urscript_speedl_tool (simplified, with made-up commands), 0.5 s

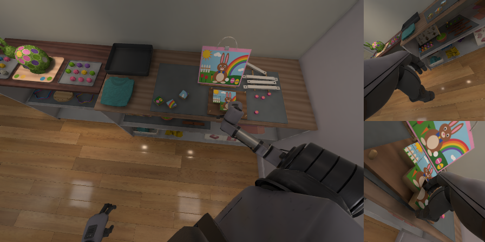R 327 789 363, 36 93 -5, 14 0 99, 46, tips 15 16 124, 23 77 125, 5 77 125, -12 42 56, -28 40 51. L -320 731 -190, 0 100 0, 13 0 -99, 60, tips 15 -9 124, 24 -84 126, 5 -84 126, -11 -40 66, -27 -38 59. Base. Head -39 69. Camera 828, 0 93 36, 100 0 0

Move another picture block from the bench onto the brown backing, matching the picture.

right: speedl(in_tool([0.000, 0.000, -0.002, -0.02, 0.00, 0.01]), a=5)
right: rq_move(123)
right: set_thumb([-0.005, -0.030, 0.004])
right: set_index([0.000, 0.019, 0.002])
right: set_middle([0.000, 0.019, 0.004])
right: set_ring([0.000, -0.004, 0.000])
right: set_little([0.000, -0.004, 0.000])
left: speedl(in_tool([0.000, 0.000, 0.000, 0.00, 0.00, 0.00]), a=5)
left: rq_move(96)
left: set_thumb([0.000, 0.000, 0.000])
left: set_index([0.000, 0.000, 0.000])
left: set_middle([0.000, 0.000, 0.000])
left: set_ring([0.000, 0.000, 0.000])
left: set_little([0.000, 0.000, 0.000])
set_base([0.000, 0.000, 0.000])
set_head([0.00, 0.00])
